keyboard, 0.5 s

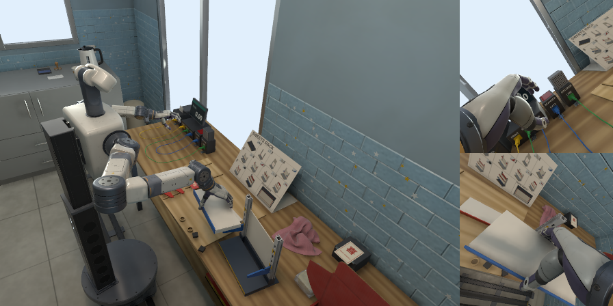R -11 914 924, -13 99 -7, 90 14 42, 96, tips 16 -14 122, 21 113 120, 4 108 124, -12 110 120, -28 103 102. L -301 984 1716, 60 79 11, -76 61 -24, 64, tips 15 -7 124, 24 -86 126, 6 -87 125, -10 -40 66, -22 -39 60. Base. Camera 1176, 3 57 82, 100 -6 0

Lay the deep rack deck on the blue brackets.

R> d62 f74 s60 i2 q1 l3 x2
